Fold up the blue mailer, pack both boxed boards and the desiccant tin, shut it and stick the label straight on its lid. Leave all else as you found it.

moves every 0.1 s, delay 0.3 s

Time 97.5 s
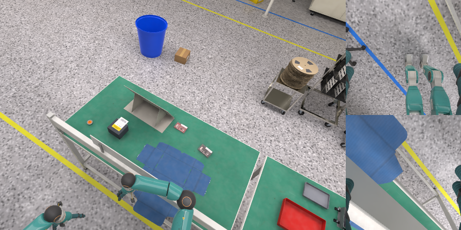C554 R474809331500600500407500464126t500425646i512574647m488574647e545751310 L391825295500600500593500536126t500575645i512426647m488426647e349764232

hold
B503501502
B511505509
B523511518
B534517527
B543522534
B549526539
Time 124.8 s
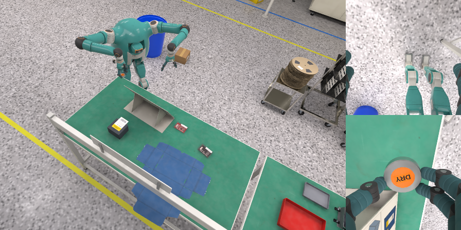C554 R424817585507600499544497590038t500470646i512529646m488523646e347756600 L526825627500600500412500452126t500575645i512426647m488426647e559763694

hold
hold
B501501500
B503504499
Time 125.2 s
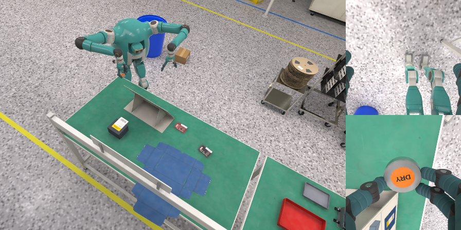C554 R424817585507600499544497590038t500470646i512529646m488523646e347756600 L526825627500600500412500452126t500575645i512426647m488426647e559763694

B507507498
B510510497
B513514496
B516517495
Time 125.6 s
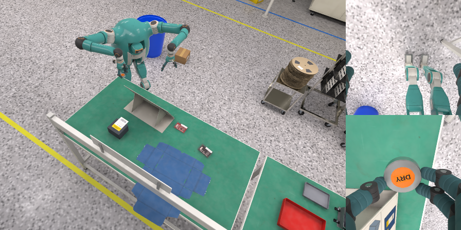C554 R424817585508600499544497590038t500470646i512529646m488523646e349756600 L527824626500600500412500452126t500575645i512426647m488426647e561763693

B519520495
B522523494
B525525493
B527527493
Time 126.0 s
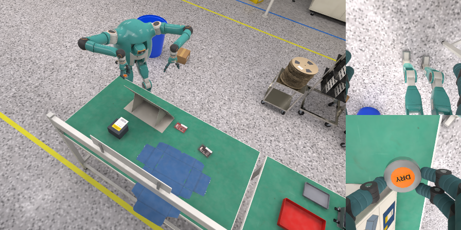C554 R432817583508600499545497589038t500470646i512529646m488523646e357756598 L535824623500600500411500454126t500575645i512426647m488426647e570763689

B529530492
B530532491
B532534491
B534535491
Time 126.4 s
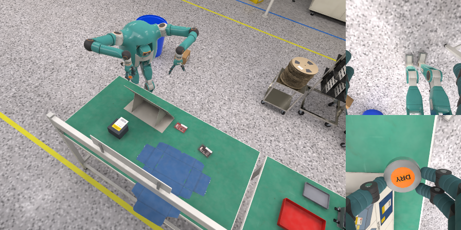C554 R445817578508600499547497588038t500470646i512529646m488523646e370756595 L548824616500600500410500455126t500575645i512426647m488426647e586763681

B535536490
B536537489
B536538490
B537538490
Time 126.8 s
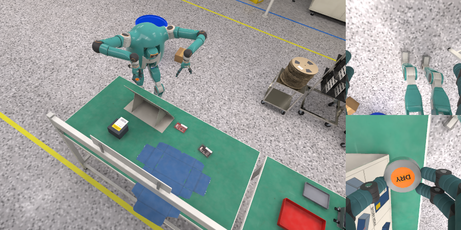C554 R461817572507600499550497587038t500470646i512529646m488523646e388756591 L566824607500600500409500458126t500575645i512426647m488426647e606763671

B537538490
B537538489
B536537489
B536537490
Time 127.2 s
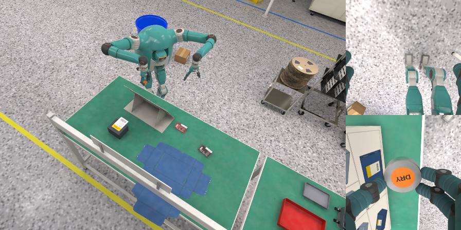C554 R479817565507600498552498585038t500470646i512529646m488523646e407756586 L585824597500600500408500461126t500575645i512426647m488426647e627763659

B534536491
B533534491
B532532491
B530531491
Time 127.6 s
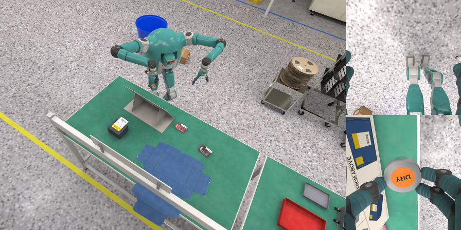C554 R497817557507600498555497583038t500470646i512529646m488523646e425756581 L604825586500600500407500464126t500575645i512426647m488426647e647763647

B527529492
B525526493
B523523494
B520521494
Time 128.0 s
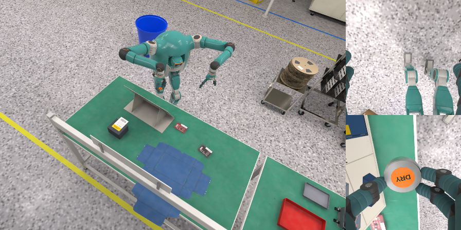C554 R512817550507600498557497582038t500470646i512529646m488523646e440756576 L619825575500600500406500467126t500575645i512426647m488426647e664763636

B517518495
B514515496
B512512497
B509509498
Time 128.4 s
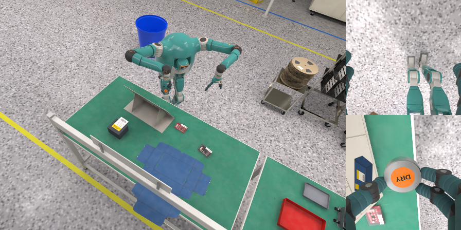C554 R522817545507600498559497581038t500470646i512529646m488523646e450756572 L630825568500600500405500468126t500575645i512426647m488426647e675763628

B505505498
B502502499
B502502497
B504506491
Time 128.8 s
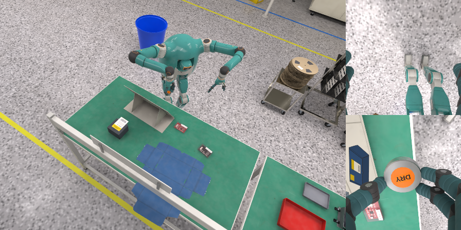C554 R528817542507600498560497580038t500470646i512529646m488523646e454756571 L636825565500600500405500469126t500575645i512426647m488426647e680763625

B507510484
B511514478
B514518472
B517521466
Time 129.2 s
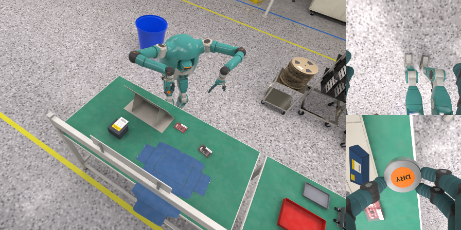C554 R527817542507600498561497579038t500470646i512529646m488523646e455756573 L635824563500600500404500471126t500575645i512426647m488426647e682763621

B520524461
B522527456
B524529452
B527531448
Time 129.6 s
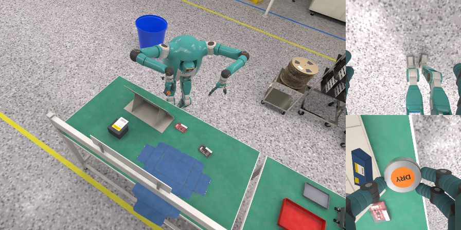C554 R526817541507600497568497573038t500470646i512529646m488523646e457756579 L636824552500600500402500480126t500575645i512426647m488426647e688763604

B529533445
B529534442
B530535441
B531536439
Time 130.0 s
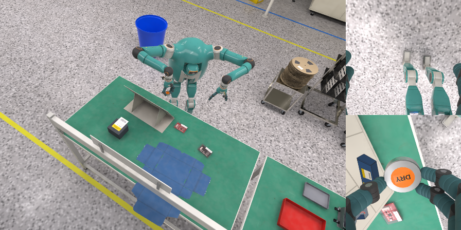C554 R524817540506600496578498562038t500470646i512529646m488523646e462756588 L634824534500600500400500495126t500575645i512426647m488426647e694763576

B531536439
B531536440
B530536441
Rt500509498i500491498 B529534443
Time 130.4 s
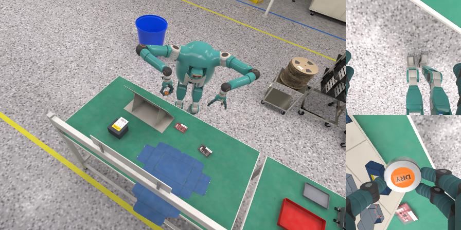C554 R521817539506600495588498547038t500470646i512529646m488523646e468756598 L628824513500600500401500513126t500575645i512426647m488426647e694763544

B528533445
B526531448
B524528452
B522526457
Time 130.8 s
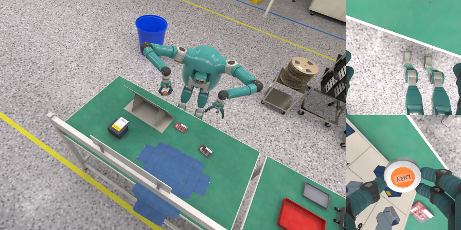C554 R518817539504600494595498530038t500470646i512529646m488523646e477756605 L619825494500600500405500531126t500575645i512426647m488426647e690763513

B519524462
B516520467
B513516472
B510513479
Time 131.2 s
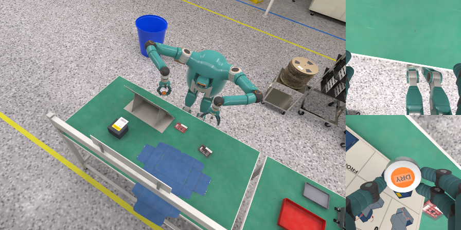C554 R516817539504600493599497516038t500470646i512529646m488523646e484756610 L609825480500600500410500544126t500575645i512426647m488426647e683763490

B507509485
B504505492
hold
hold
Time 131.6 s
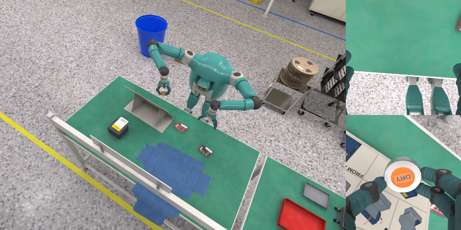C554 R515817539503600493600497509038t500470646i512529646m488523646e488756613 L603825473500600500414500551126t500575645i512426647m488426647e678763479

R502518503500511500500
R505536504500521500500
R506543504500525500500
R506543505500525499500
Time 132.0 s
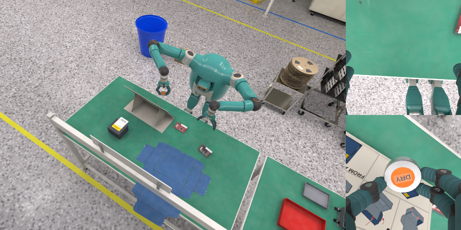C554 R514818539503600493600498506038t500470646i512529646m488523646e488756613 L602824472500600500414500552126t500575645i512426647m488426647e677763478

R505545504500519499500
R503548503500513500500e497516489
R502544502500507500500e498514489
R501536501
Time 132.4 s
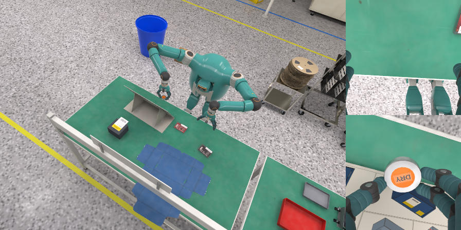C554 R517837541501600493595497470038t500470646i512529646m488523646e486763610 L602825472500600500414500552126t500575645i512426647m488426647e677763478

R500525500
R500516501
R500507500
hold
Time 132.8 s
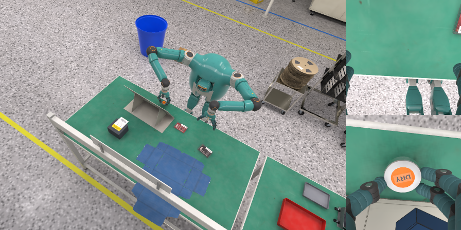C554 R518855541500600493592497461038t500470646i512529646m488523646e485769606 L602824472500600500414500552126t500575645i512426647m488426647e677763478

hold
hold
R500500500500500500500
hold
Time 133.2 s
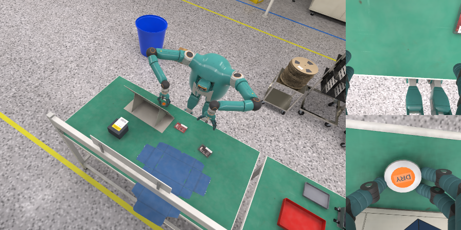C554 R517857541500600493592498461038t500471646i512529646m488524646e485769605 L602825472500600500414500552126t500575645i512426647m488426647e677763478

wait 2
Rt500507498i500492499m500497499
Rt500503500i500497500m500499500
Rt500499500i500501500m500501500
Rt500498500i500502500m500502500
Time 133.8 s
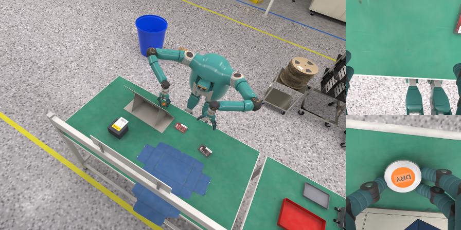C554 R517857541499600493592498461038t500471646i512529646m488524646e485769605 L602825472500600500414500552126t500575645i512426647m488426647e677763478

Rt500497500i500503500m500503500
Rt500496500i500504500m500504500
Rt500491500i500508500m500511500
Rt500490500i500505500
Rt500491499m500508500
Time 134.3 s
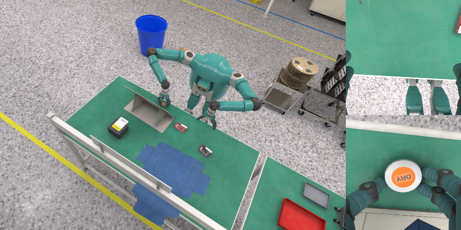C554 R518857541500600493592498461043t500468646i512532647m488526646e485769605 L602825472500600500414500552126t500575645i512426647m488426647e677763478

hold
Rt500501500
Rt500503500
Rt500504501
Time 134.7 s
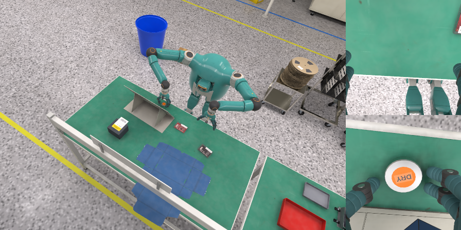C554 R517857541500600493592498461061t500458645i512537647m488536646e485769606 L602825472500600500414500552126t500575645i512426647m488426647e677763478

Rt500502500
hold
Rt500498500i500503500m500503500 L500499500
R500492500t500489500i500511500m500512500 L503490505
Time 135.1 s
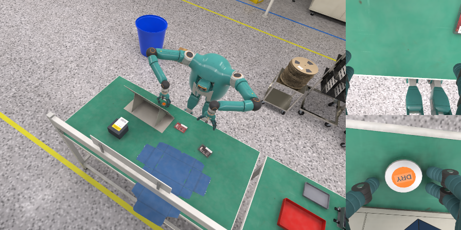C554 R517857541500600493592498461059t500461645i512537647m488537646e485769606 L602825472500600500414500552126t500575645i512426647m488426647e677763478

R500480500t500481500i500519500m500520500 L507478510
R500464500t500477500i500525499m500525500 L509470513
R500451502t500474500i500527499m500526500 L510470514
R501444509t500484500m500515500 L510470513
R501444517t500490500m500509500 L510471513
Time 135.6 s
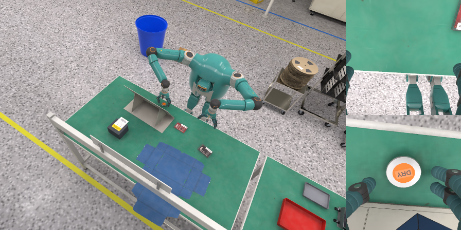C554 R517851541500600493592498461086t500448646i512551647m488551647e486766608 L604818475500600500414500552126t500575645i512426647m488426647e680760479

R500444523500500499500m500504500e506479533 L510469514e504493504
R500445526t500497500 L509470515e507486507
R501445527 L509471514e507481509
R501447528 L510471513
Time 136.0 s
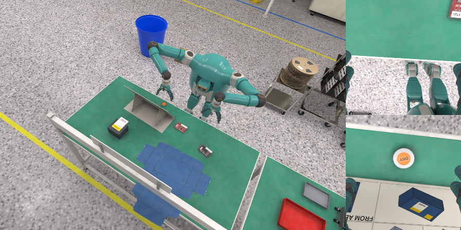C554 R518827547500600492592497461126t500426646i512574646m488572647e488757620 L609805481500600500414500552126t500575645i512426647m488426647e684755482

R501445528 L510470513
R501445527 L509470513
R501445528 L509470514
R501446527 L509471513
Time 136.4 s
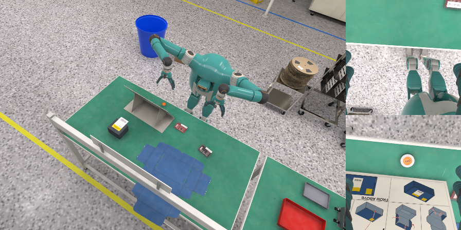C554 R518803559500600492592497461126t500424646i512574646m488574647e491753633 L613792487500600500414500551126t500575645i512426647m488426647e687749485

R500464518 L507481508
R500487506 L503493503
hold
hold
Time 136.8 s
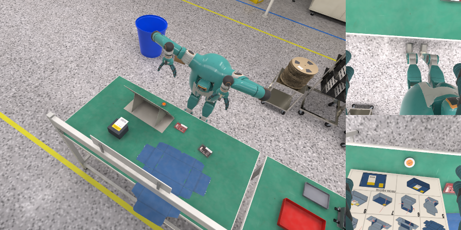C554 R519780571500600492592497462126t500424646i512574646m488574647e494750639 L618779493500600500414500552126t500575645i512426647m488426647e689745488

hold
hold
R500500500
L499501501501501501500
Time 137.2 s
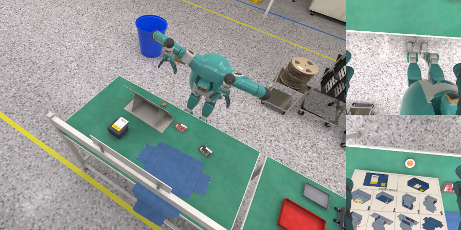C554 R519778572500600492592497461126t500424646i512574646m488574647e494750639 L618778493500600500414500552126t500575645i512426647m488426647e689745488

L497502504503501502500
L495503508506502503500e503500501
L493504511508503505500
L492504515510504507500
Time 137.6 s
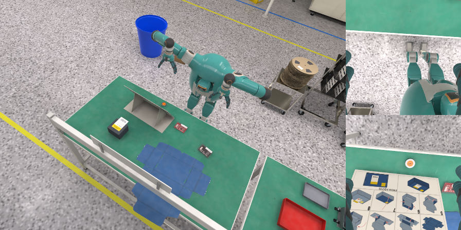C554 R519778572500600493592497461126t500424646i512574646m488574647e494750639 L618779493499600501415498552126t500575645i512426647m488426647e689745488

L490504518513504508500
L488502521515504510500
L486499524517504512500e507508499
L485495526519504514500e510508500
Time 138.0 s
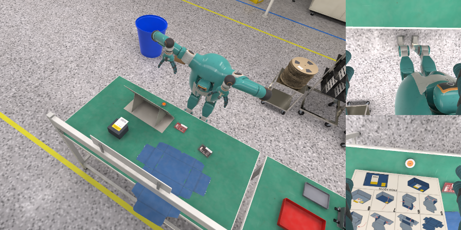C554 R519778572500600492592497461126t500424646i512574646m488574647e494750639 L614780499491598515418484555126t500575645i512426647m488426647e691747487

L483491527521503516500e510510500
L482487526522500518500e511512499
L481481523523498519500e512512500
L480473519525496520500e513511502
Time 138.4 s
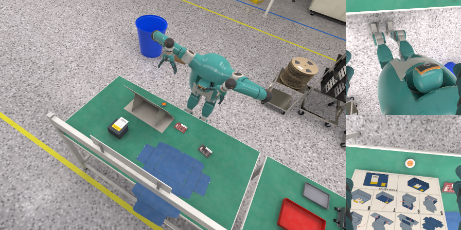C554 R519778572500600492592497461126t500424646i512574646m488574647e494750639 L608779511476588542427455552126t500575645i512426647m488426647e694751487

L479468513526493521500e513512502
L479464504526489521500e515513503
L480463493527486520500e516512504
L481462481527482519500
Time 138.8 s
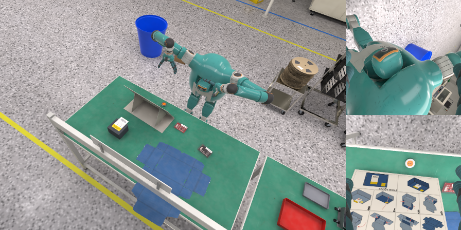C554 R519778572500600492592497461126t500424646i512574646m488574647e494750639 L599768521453557567443422526126t500575645i512426647m488426647e699756487

L483465469526478516500
L485471456526474514500
L489480446526472510500e517509508
L493492437526470506500e516506509
